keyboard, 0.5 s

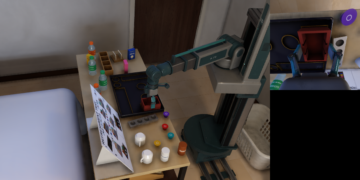R 141 1172 1239, 0 100 0, 24 0 -97, 75. Base. Camera 1225, 2 66 75, 100 -4 0

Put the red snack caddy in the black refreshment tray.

> f10 x10
